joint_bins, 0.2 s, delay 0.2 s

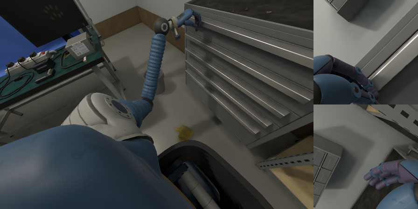R joints 116 42 -53 140 -135 90 2, 563 -25 1242, 57 80 15, 79 -50 -36, 116, tips 15 -27 139, 23 111 142, 6 111 142, -11 111 137. L joints 34 32 27 116 58 -63 -16, 747 557 843, 71 -15 -69, -67 15 -72, 1, tips 15 -32 144, 23 -52 142, 6 -44 138, -10 -51 137. Torso joints 138. Head 54 46. Camera 156 67 1151, 19 57 -80, 78 -58 -23

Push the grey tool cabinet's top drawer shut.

128 128 128 128 128 128 128 255 128 128 128 128 128 128 128 128 128 128 128 128 120 130 137 135 134 120 129 59 129 134 128 128 122 128 128 119 128 128 123 128 128 128 128
